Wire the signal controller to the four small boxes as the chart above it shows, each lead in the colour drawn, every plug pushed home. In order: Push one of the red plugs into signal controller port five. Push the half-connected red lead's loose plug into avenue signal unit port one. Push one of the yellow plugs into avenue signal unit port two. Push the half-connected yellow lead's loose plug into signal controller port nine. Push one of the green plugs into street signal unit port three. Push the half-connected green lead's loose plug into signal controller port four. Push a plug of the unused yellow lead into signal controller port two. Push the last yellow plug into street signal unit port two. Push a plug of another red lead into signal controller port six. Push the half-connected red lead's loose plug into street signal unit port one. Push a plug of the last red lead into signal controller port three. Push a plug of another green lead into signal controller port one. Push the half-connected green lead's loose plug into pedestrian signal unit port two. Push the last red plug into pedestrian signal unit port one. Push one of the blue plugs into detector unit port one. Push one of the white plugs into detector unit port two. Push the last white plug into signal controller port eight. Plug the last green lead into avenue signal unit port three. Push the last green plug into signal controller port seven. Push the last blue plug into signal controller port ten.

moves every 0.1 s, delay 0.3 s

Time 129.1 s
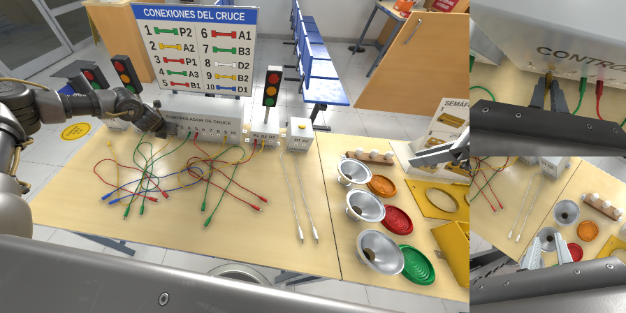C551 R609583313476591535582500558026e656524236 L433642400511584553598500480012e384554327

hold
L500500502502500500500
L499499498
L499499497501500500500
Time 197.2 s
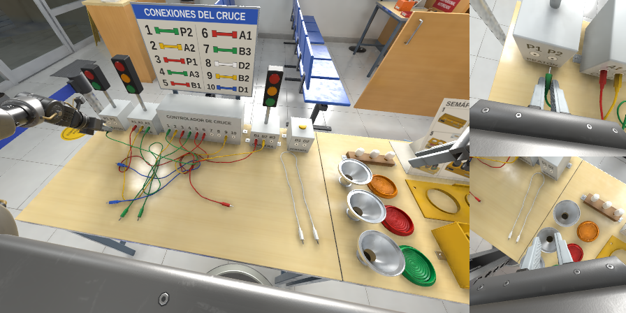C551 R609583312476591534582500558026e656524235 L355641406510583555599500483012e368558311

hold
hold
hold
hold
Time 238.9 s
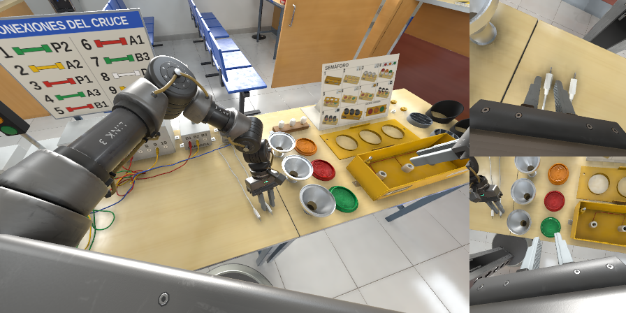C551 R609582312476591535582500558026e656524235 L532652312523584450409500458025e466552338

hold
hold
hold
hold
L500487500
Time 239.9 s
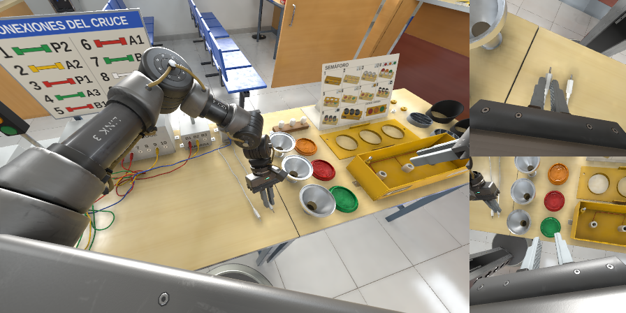C551 R609582312476591534582500558026e655524235 L532643313524584451410500456012e463545338

L493497534499458499500
L492500535500457499500e455509505
L492500535500457500500
L492499535500457500500
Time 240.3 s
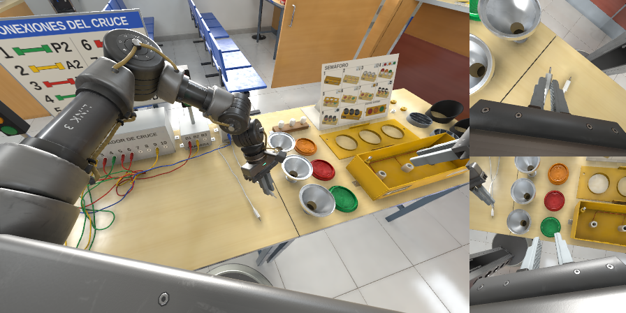C551 R609582312476591534582500558026e656524235 L530634322542584465436500423012e446543341

L491500535500457500500
L490500535501457500500
L488500536501457500500e496501500
L488499536501457500500e504498500
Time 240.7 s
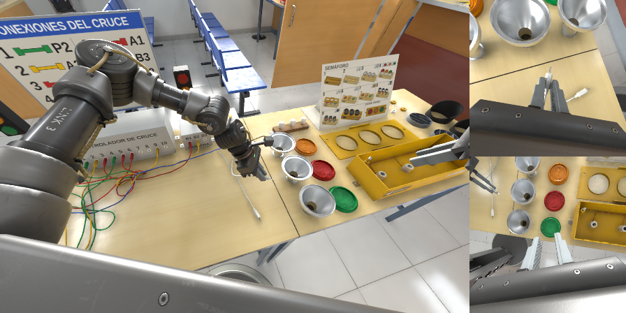C551 R609582312476591534582500558026e656524235 L527634337555584494491499400012e434546342

L487499535500457500500e514496501
L487499534500457500500e522495501
L486499534501457500500e529494500
L485499534501457501500
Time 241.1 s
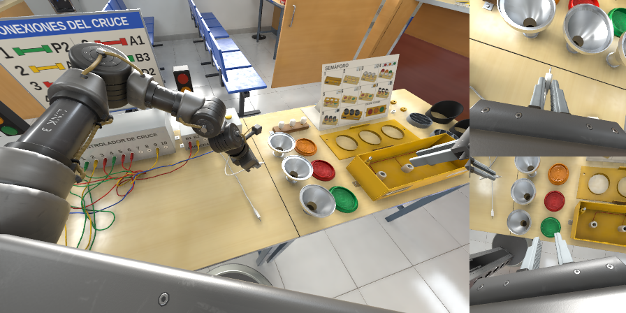C551 R609582312476591534582500558026e656524235 L522634351548583526549499413012e434546342

L484500533501457501500
L484499532500456501500
L484500531500456501500
L483501530500457501500e547501492
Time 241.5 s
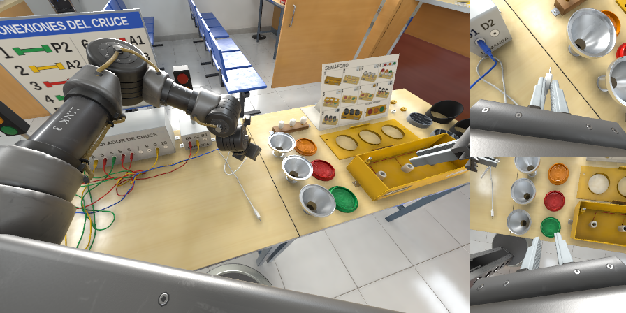C551 R609582312476591534582500558026e656524235 L517633365526583549589499455012e446545341

L483508531501463501500e544502491
L484514532501471501500e533509492
L488518527500483501500
L493516519
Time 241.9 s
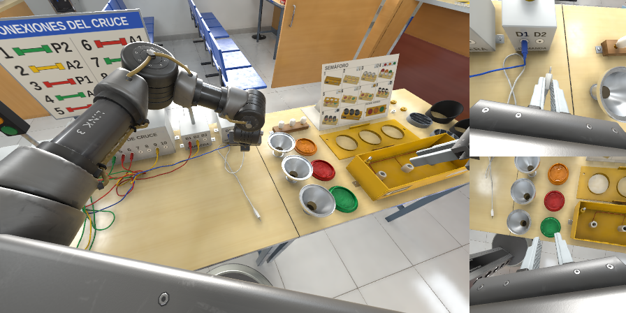C551 R609582312476591535582500558026e656524235 L510635378494583556599499511012e462546339

L497510509
hold
hold
hold
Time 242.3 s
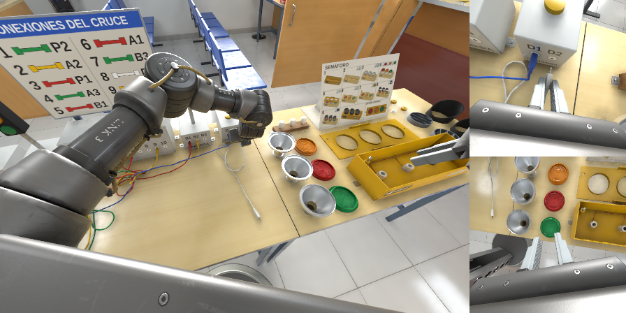C551 R609582312476591534582500558026e656524235 L507640386485583554597500526012e467551337

hold
hold
L498500505499499500500
L496500510
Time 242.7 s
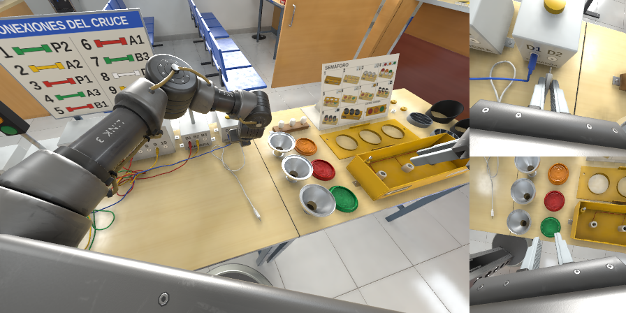C551 R609582312476591534582500558026e655524235 L507640386486583554597500526012e467551337

L496500511
L497500510500499500500
L497500510
L497500510
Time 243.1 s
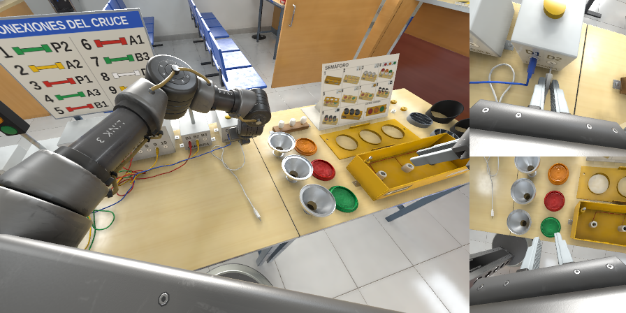C551 R609582312476591534582500558026e656524235 L506640389485583553596500527012e467551337

L496500512
L496500514
L496500512
hold
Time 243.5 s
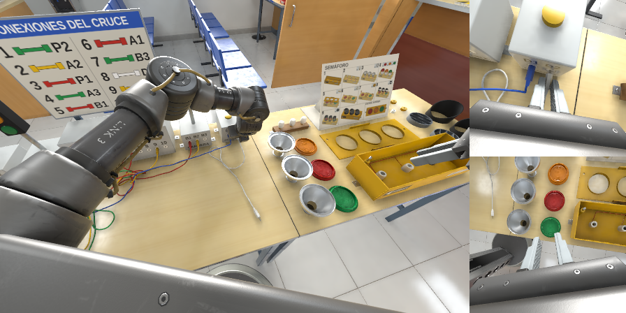C551 R609582312476591535582500558026e655524235 L505640392485584552596500528012e467552338

hold
L497500507502500500500
hold
L498500505
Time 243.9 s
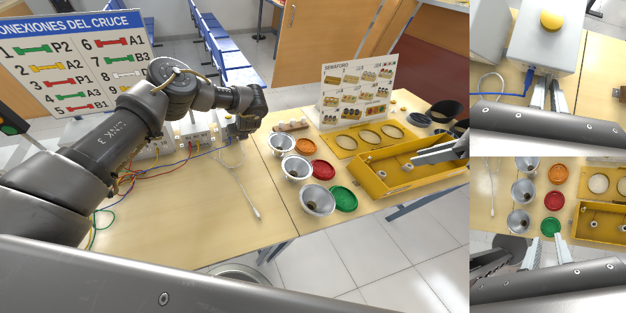C551 R609582312476591535582500558026e655524235 L505640394485584552596500527012e467552338

L499500500
L500500498
hold
hold
hold
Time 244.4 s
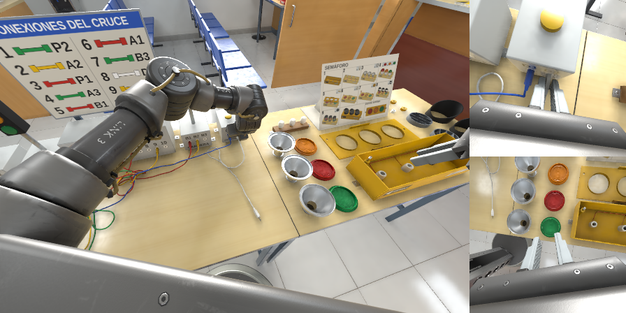C551 R609582312476591534582500558026e656524235 L505640393485584553596500527012e466552337

L501500498500500500513
hold
hold
hold
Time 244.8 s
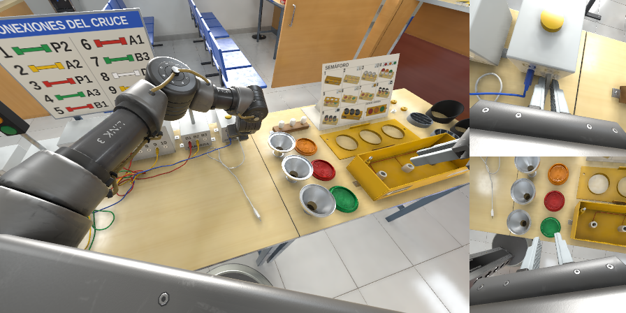C551 R609582312476591534582500558026e656524235 L505640393485583553596500527012e466552337

hold
L499500500
hold
L499499500
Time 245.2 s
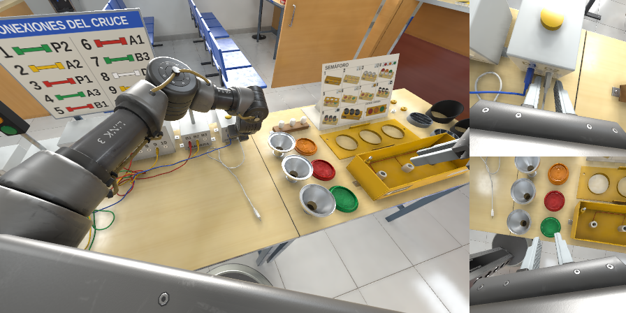C551 R609582312476591534582500558026e656524235 L505640393485583553596500527025e467552337

hold
L500498499
L501489495
L503477488500501500500
L508469473500504500500
L512469460500511500500e494467500
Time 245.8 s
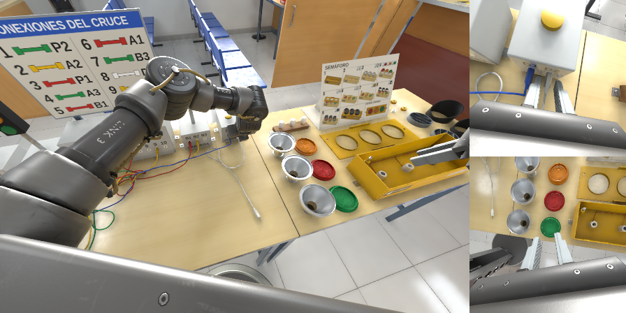C551 R609582312476591534582500558026e656524235 L505640392485583553596500527025e466551337

L512481459500523500500e482470502
L510494465499534500500e466478505
L509503470499541500500
L508504471499543500500
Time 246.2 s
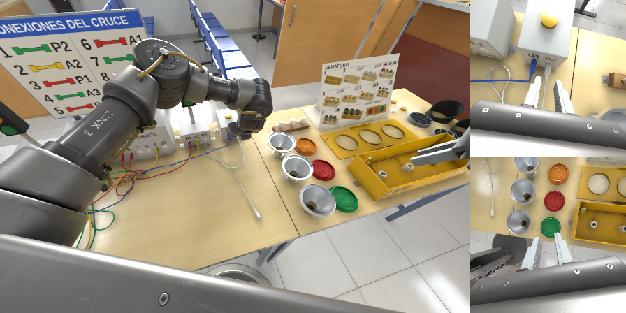C551 R609582312476591534582500558026e656524235 L509629381491583555599500517025e462539338

L508504470499543500500
L508503468499543500500
L508503467499543500500
L508504467499544499500e462508500
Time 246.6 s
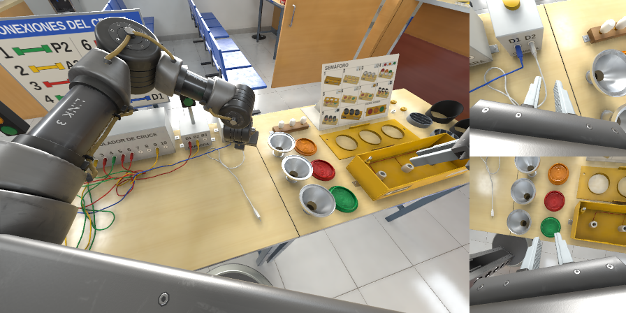C551 R609582312476591534582500558026e656524235 L512629368521583551593500462025e445537340

L507504467499544499500e469507499
L506503467500543499500e474505498
L505503465500544499500e484506499
L505503466499543499500e493502499
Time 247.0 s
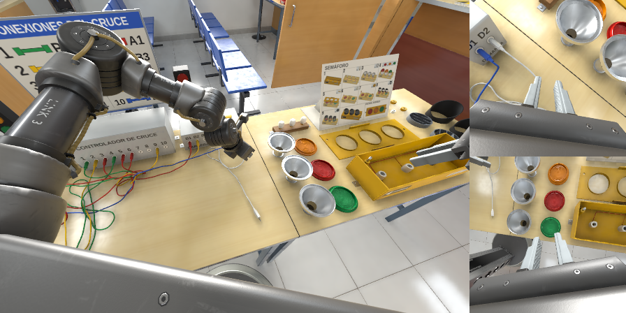C551 R609582312476591534582500558026e656524235 L515630355545584531556500417025e430539341

L505502466499543499500
L503504466499543500500
L502502466500543500500
L501503466500543500500
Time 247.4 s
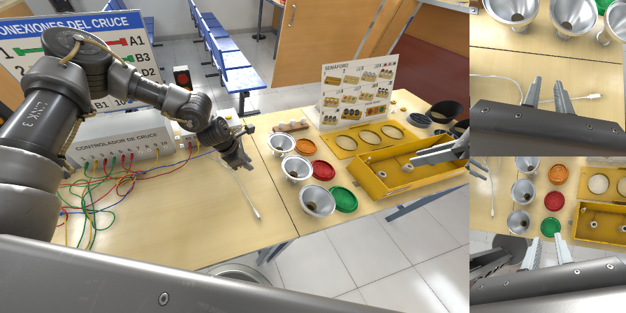C551 R609582312476591534582500558026e656524235 L517631342555584500500500400025e426539341

L500503467500543500500
L500504469500542500500
L499510472499538500500
L499517476499532500500
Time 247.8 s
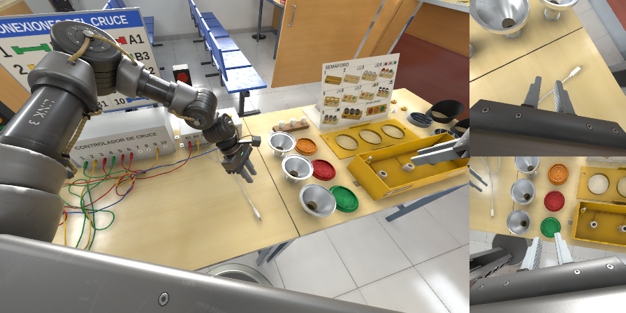C551 R609581312476591535582500558026e656524235 L518632328545584469443500418025e436537341

L499521485500519500500
L499520493500508500500e512516501
L498513499e503514501
Le499506501
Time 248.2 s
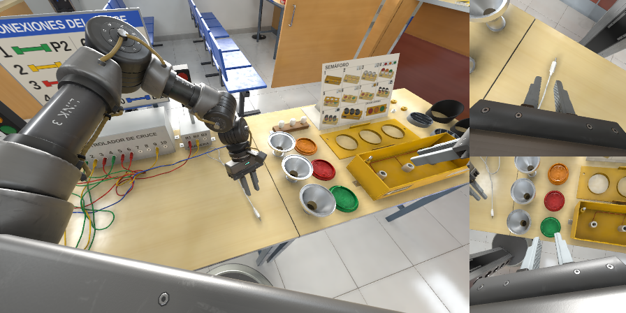C551 R609581312476591534582500558026e655524235 L517637317525584451411500455025e450538340

hold
hold
hold
L504504492
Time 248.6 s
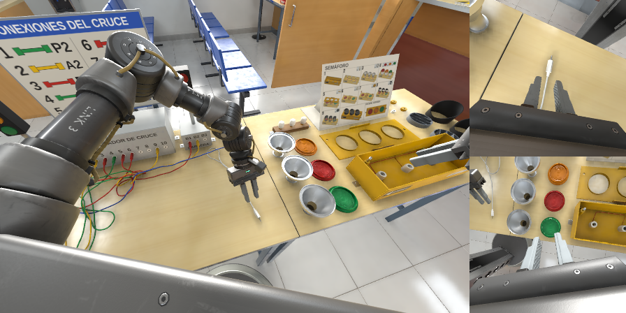C551 R609582312476591534582500558026e656524235 L517642316523584450409500458025e451542341

L507508484
L510515478500501500500
L510518478
L507519484
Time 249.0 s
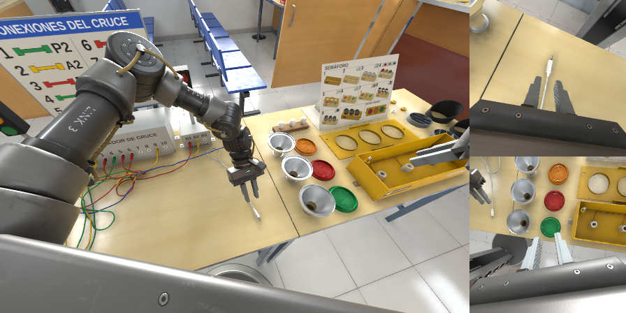C551 R609582312476591534582500558026e656524235 L518643314523584450409500458025e452544341

L503516493
L500509499
hold
hold
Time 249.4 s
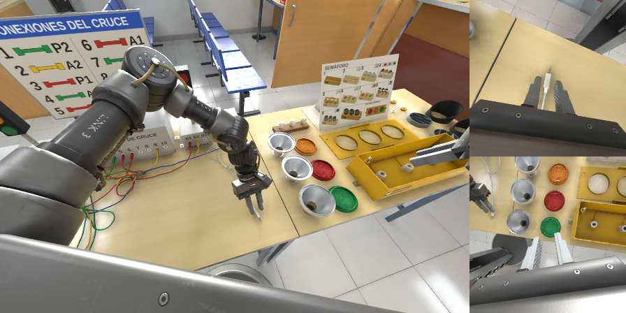C551 R609582312476591534582500558026e655524235 L521650307523584450409500458025e456550340

L500500500500500500475
hold
hold
hold
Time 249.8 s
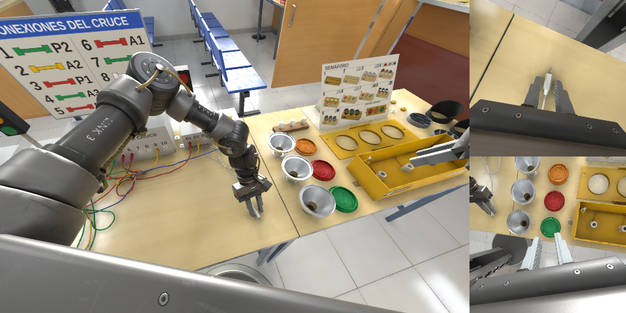C551 R609582312476591534582500558026e656524235 L521652307523584450409500458025e456551340

hold
hold
hold
hold
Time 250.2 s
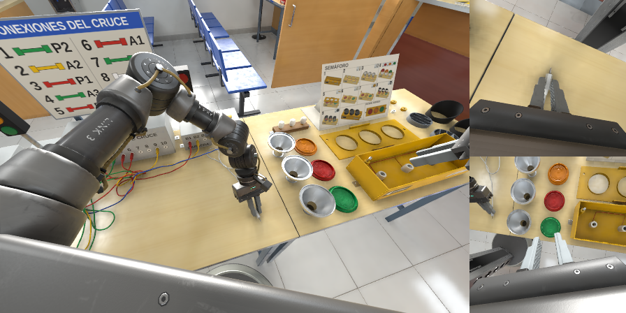C551 R609582312476591534582500558026e656524235 L521652307523584450409500458012e456551340

L500487500
L499473501500499500500
L496458503501496500500
L489455505500490500500
L475468511500477500500
L461486519499465500500
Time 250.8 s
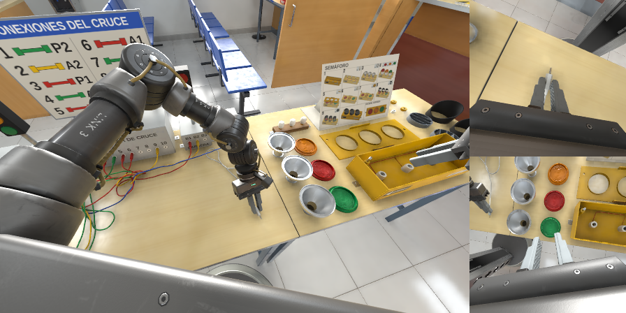C551 R609582312476591534582500558026e655524235 L520643308524584451410500456012e453544340

L452497523499458499500e414504495
L450499524499457499500
L451499524500457500500e419514481
L452499524500457500500e423518475
